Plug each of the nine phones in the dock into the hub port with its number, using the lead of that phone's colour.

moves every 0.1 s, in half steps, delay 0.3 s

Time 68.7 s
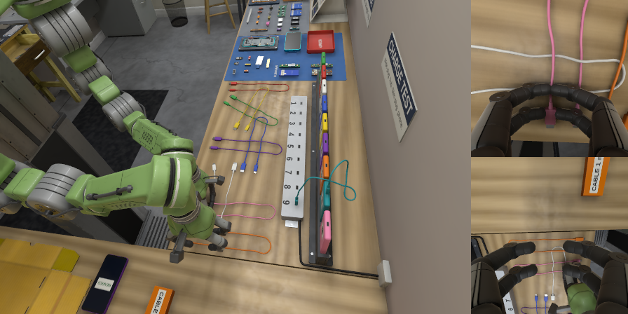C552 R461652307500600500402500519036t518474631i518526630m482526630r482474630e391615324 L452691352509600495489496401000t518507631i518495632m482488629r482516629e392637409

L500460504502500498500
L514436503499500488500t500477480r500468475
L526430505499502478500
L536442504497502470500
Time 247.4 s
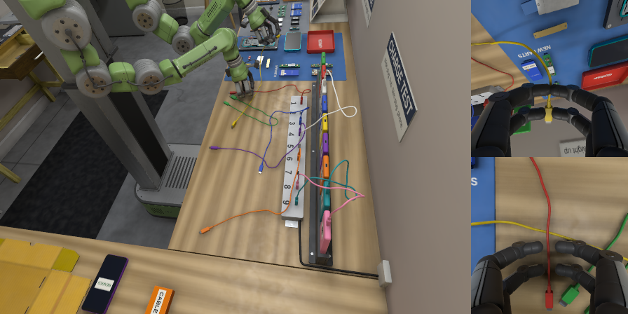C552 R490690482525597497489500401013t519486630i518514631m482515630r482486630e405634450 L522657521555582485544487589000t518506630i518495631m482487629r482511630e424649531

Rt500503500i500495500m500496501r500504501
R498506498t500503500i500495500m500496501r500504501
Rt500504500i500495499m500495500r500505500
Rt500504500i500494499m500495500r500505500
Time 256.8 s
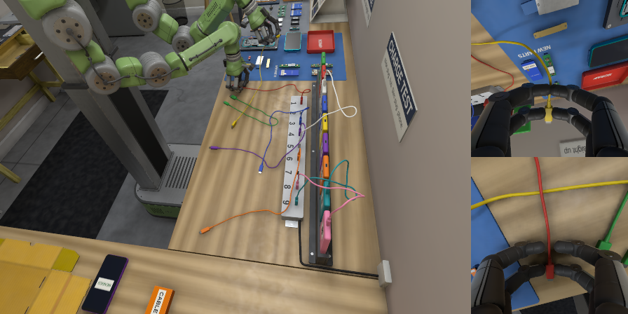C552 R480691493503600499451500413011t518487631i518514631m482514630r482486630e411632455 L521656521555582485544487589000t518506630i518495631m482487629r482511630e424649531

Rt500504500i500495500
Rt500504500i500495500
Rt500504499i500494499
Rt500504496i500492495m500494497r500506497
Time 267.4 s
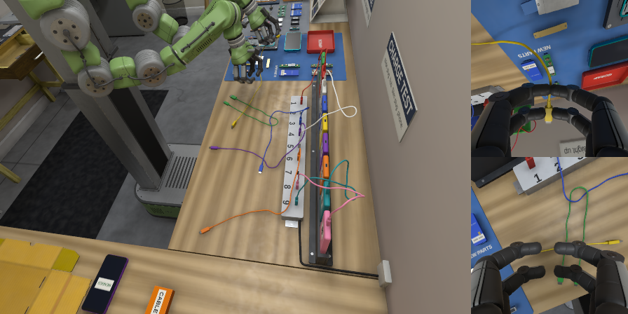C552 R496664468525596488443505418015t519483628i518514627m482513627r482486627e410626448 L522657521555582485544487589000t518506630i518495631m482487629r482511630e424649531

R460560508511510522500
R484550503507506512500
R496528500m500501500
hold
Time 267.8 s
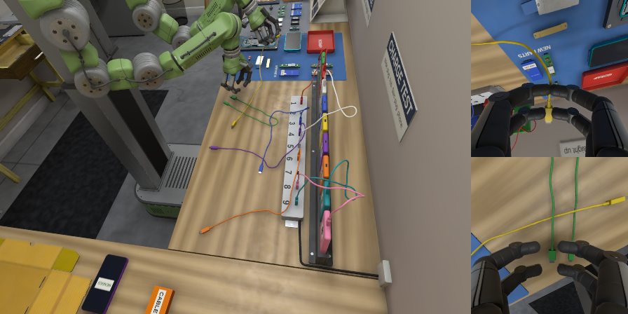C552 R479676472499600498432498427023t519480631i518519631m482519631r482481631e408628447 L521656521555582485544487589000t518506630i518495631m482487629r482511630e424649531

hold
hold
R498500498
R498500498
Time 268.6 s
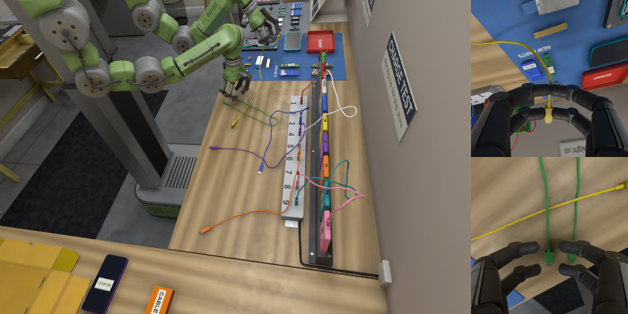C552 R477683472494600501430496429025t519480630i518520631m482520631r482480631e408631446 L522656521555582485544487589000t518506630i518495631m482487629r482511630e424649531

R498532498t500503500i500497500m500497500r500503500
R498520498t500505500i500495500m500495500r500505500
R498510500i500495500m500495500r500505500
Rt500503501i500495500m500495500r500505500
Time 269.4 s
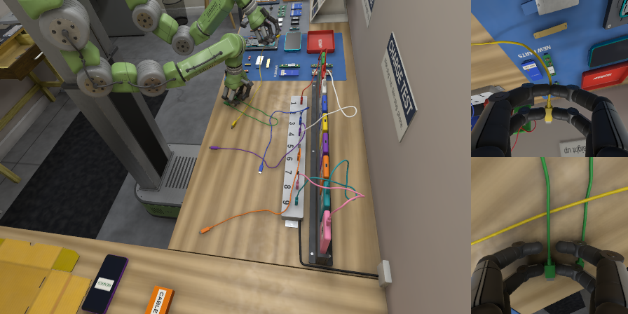C552 R477691472494600501430496429015t519485629i518515630m482515631r482485631e409634446 L521656521555582485544487589000t518506630i518495631m482487629r482511630e424649531

Rt500503501
Rt500503502i500496501
Ri500496501
Rt500503501i500496501
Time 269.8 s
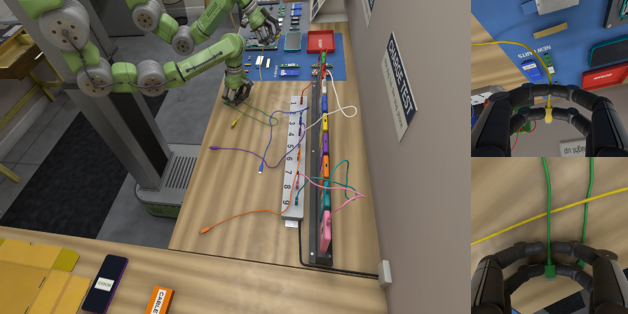C552 R477691472494600501430496429006t519487629i518510630m482515631r482485631e409634446 L521657521555582485544487589000t518506630i518495631m482487629r482511630e424649531

Rt500503501i500495501
Rt500503501
Rt500501501i500499500
Rt500507495i500487491m500486492r500514492
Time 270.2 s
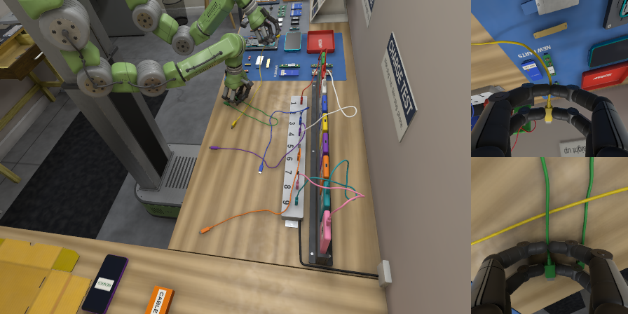C552 R477691472494600501430496429000t519491630i518506630m482515631r482485631e409634446 L521656521555582485544487589000t518506630i518495631m482487629r482511630e424649531

Rt500516488i500475480m500474482r500526482
Rt500521482i500469469m500468473r500533472
Rt500520483i500469471m500469474r500532473
Rt500520484
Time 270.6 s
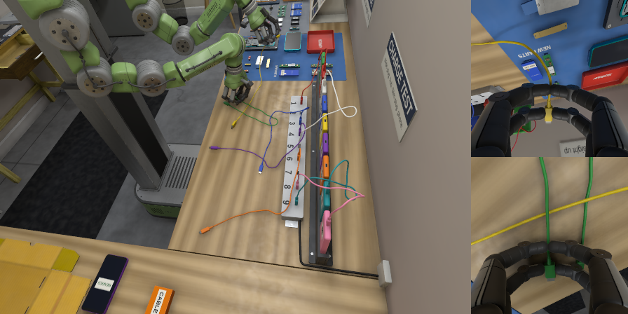C552 R477691472494600501430496429000t519492630i518505630m482514630r482486630e409634446 L521656521555582485544487589000t518506630i518495631m482487629r482511630e424649531

hold
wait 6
R496482496
R498458496500500498500
R508438494498494490500
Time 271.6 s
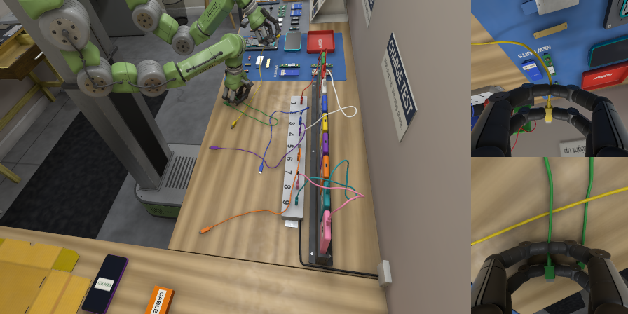C552 R477692472494600501430496429000t519493629i518505629m482513629r482486630e409634446 L521656521555582485544487589000t518506630i518495631m482487629r482511630e424649531

R516434489491488482500
R521448485487486475500
R525464483485484471500
R527476481485484471500
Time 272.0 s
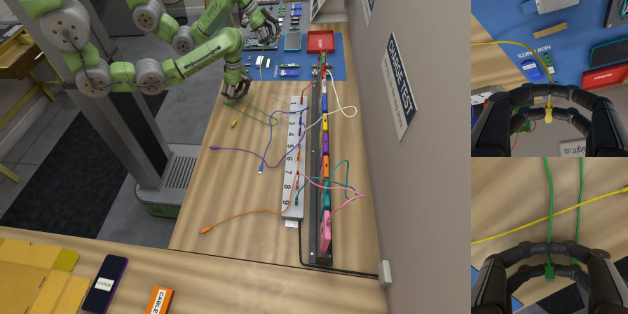C552 R478684472497600500431498428000t519493629i518504629m482513629r482486630e408632446 L522657521555582485544487589000t518506630i518495631m482487629r482511630e424649531

R529476481485484471500r500533473
R527478483485482471500
R527476483485482471500
R527478481485484471500
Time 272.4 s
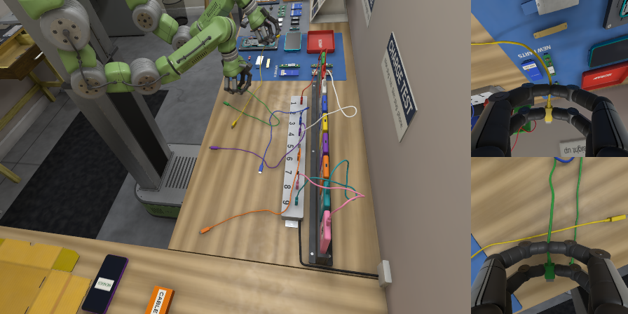C552 R484676468517598491440503420000t519493629i518504629m482513629r482486630e404632446 L521656521555582485544487589000t518506630i518495631m482487629r482511630e424649531

R527478481487484471500
R527478481487482469500
R527478481485482469500
R527478483485484471500
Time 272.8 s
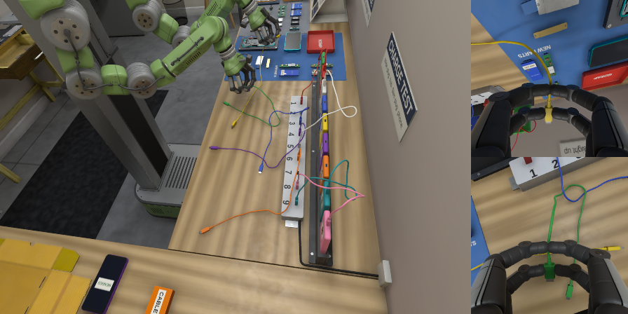C552 R491671464539591484451505413000t519493629i518504629m482513629r482486630e399635445 L522656521555582485544487589000t518506630i518495631m482487629r482511630e424649531

R529476483485484469500
R529480479485484469500
R531480479487484469500
R533484477487486469500
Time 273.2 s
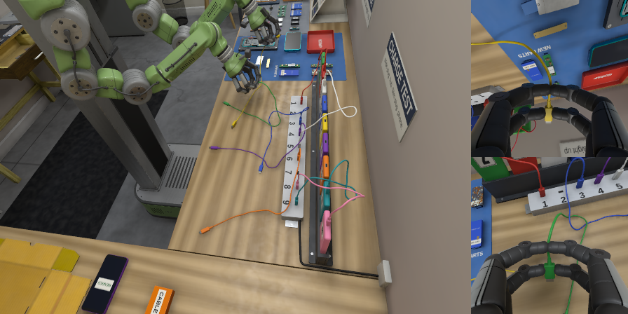C552 R498666460559578482464506407000t519493629i518505629m482513629r482486630e393639443 L522656521555582485544487589000t518506630i518495631m482487629r482511630e424649531

R537486476487488467500
R539492474486490465500
R543494472488494462500
R547500470490496462500
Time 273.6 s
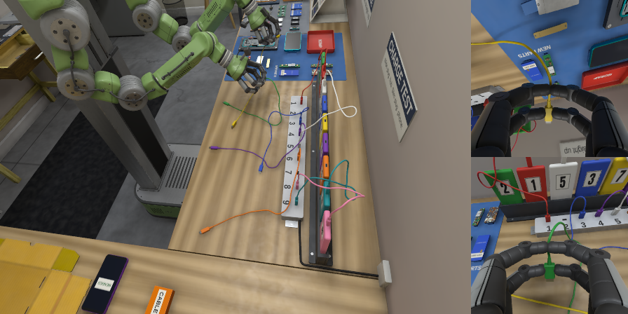C552 R505662457575564482475503403000t519493629i518505629m482513629r482486630e388643440 L522656521555582485544487589000t518506630i518495631m482487629r482511630e424649531

R551504468492498462500
R558514463492500462500
R566522457492500462500
R570532451493500468500
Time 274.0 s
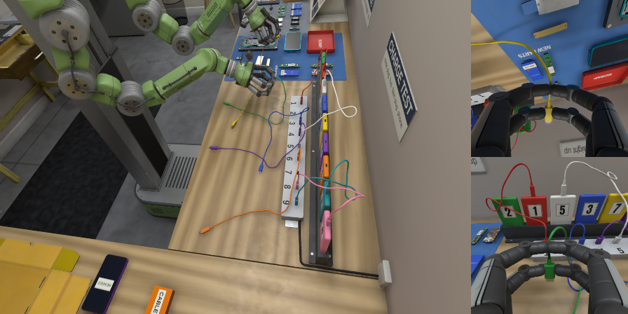C552 R516660451591538482481500402000t519493629i518505629m482513629r482486630e387647438 L522656521555582485544487589000t518506630i518495631m482487629r482511630e424649531

R568538449495500476500
R554534456497498486500
R537526468500498492500i500469471
R515512483
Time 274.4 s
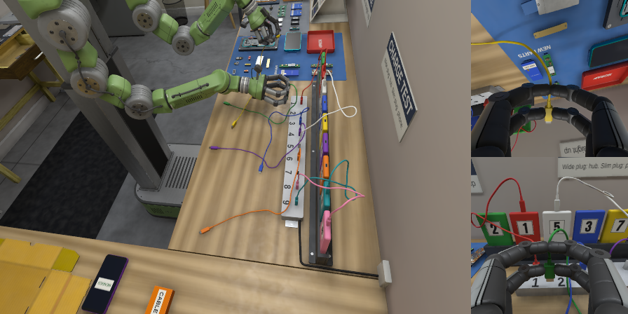C552 R530663442597513481481500402000t519493629i518505630m482513629r482486630e394652438 L522656521555582485544487589000t518506630i518495631m482487629r482511630e424649531

R504502494
hold
hold
hold
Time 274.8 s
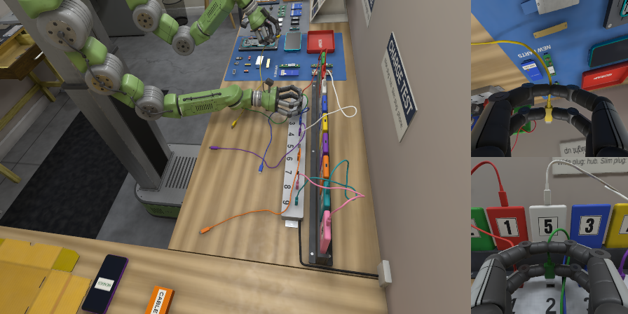C552 R539669436598505482482500402000t519493629i518505630m482513629r482486630e402653438 L522657521555582485544487589000t518506630i518495631m482487629r482511630e424649531

hold
hold
hold
hold
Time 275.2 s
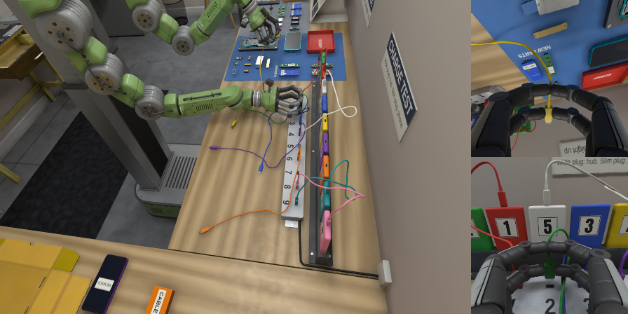C552 R539669436598506482482500402000t519493629i518505630m482513629r482486630e402653438 L521656521555582485544487589000t518506630i518495631m482487629r482511630e424649531

hold
hold
hold
hold
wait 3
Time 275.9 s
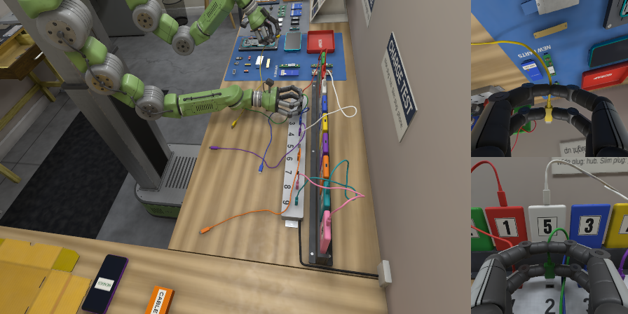C552 R539669436598506482482500402000t519493629i518505630m482513629r482486630e402653438 L522657521555582485544487589000t518506630i518495631m482487629r482511630e424649531

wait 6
R498508498500500498500
R498516500502500496500
R498516500
R498512500
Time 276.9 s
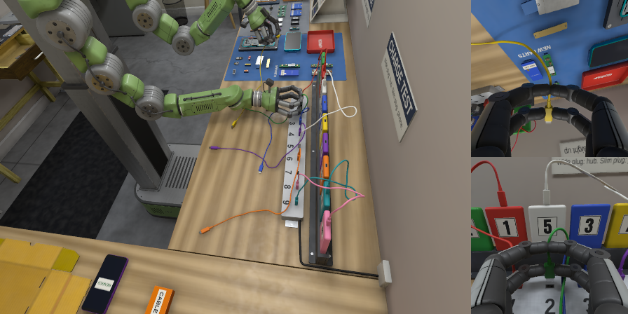C552 R539669436598506482482500402000t519493629i518505630m482513629r482486630e402653438 L522657521555582485544487589000t518506630i518495631m482487629r482511630e424649531

R496512500
R496512500
R496518500m500468474
R496524500
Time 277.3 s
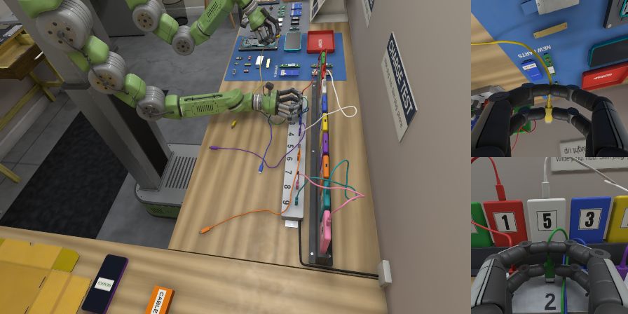C552 R539673436598504482482501402000t519493629i518505630m482513629r482486630e402654438 L522657521555582485544487589000t518506630i518495631m482487629r482511630e424649531

R494528500
R494532500
hold
hold
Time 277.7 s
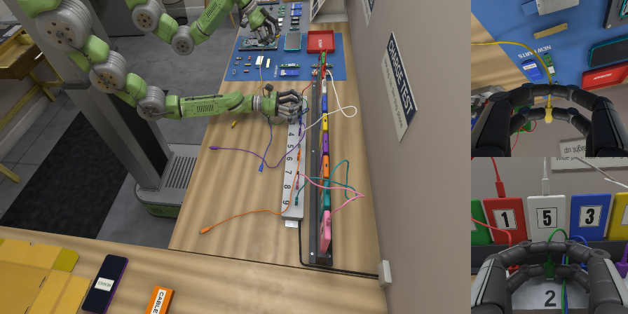C552 R539674436598503482482501402000t519493629i518505630m482513629r482486630e403654438 L521656521555582485544487589000t518506630i518495631m482487629r482511630e424649531

R492520498
hold
hold
hold
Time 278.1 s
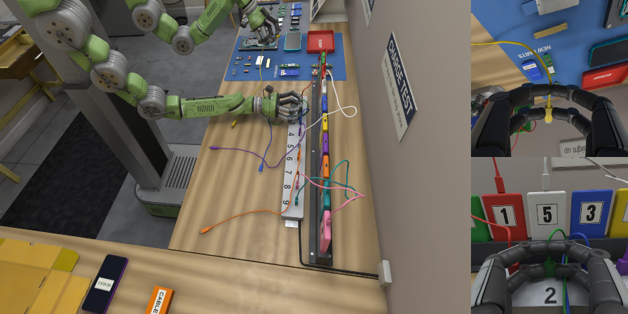C552 R539675436598503482482501402000t519492629i518504630m482514630r482487630e404654438 L521656521555582485544487589000t518506630i518495631m482487629r482511630e424649531

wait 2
R492512498m500468474 L498494490508510494500
R492506498t499513489i500478481m500475482r500525481 L493488482517520487500
R492502498t499499498i500498495m500492495r500508494 L491484476525532485500
R492500498t500496501i500507500m500498500r500502499 L491482476533542483500
R492498498t500490501i500515501m500505500r500495500 L489482476543552480500
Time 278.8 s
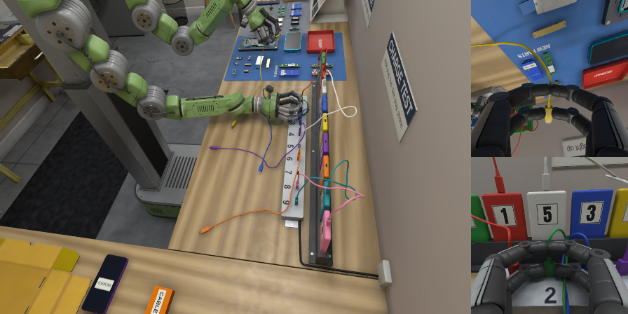C552 R539675436598503482482501402000t519492629i518504630m482514630r482487631e404654438 L521656520556581486548482586000t518506630i518495631m482487629r482511630e424649531

R490498500t500483503i500523502m500512501r500488500 L489484476549556478500
R480492503t500482501i500521502m500520500r500482499 L489484476551558478500
R468488505t500485503i500518505m500519504r500481504 L491484478553560478500
R456486508500500502500t500488508i500515511m500516511r500484511 L491482478555558478500
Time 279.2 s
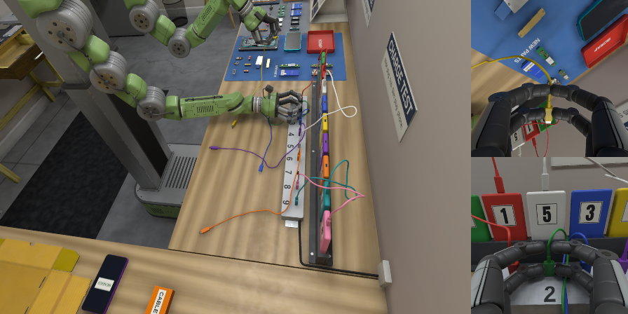C552 R539675436598504482482501402007t518487630i518510629m482514630r482485631e403654438 L520653516561578487565459564000t518506631i518495631m482487629r482511630e420650529

R450482510500500504500t500491509 L491484478555556480500
R450470508503500512500m500504506 L491484480551552482500
R452460506505500520500m500500501 L493488480549546482500
R454450508505500526500 L493486480551546482500
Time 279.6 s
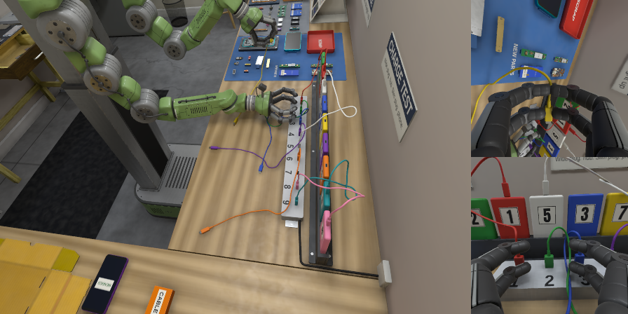C552 R533674436598505482482501402053t518466635i518535636m482536636r482464636e396656437 L519650511568572489573433511000t518506631i518495631m482487629r482511630e415651528

R454446510505500532500 L491486476555550480500
R456444510506500536500 L493484474559552477500
R456448506506502538500t500499500 L493484472561550475500
R458456498512504536500 L493482470563548473500
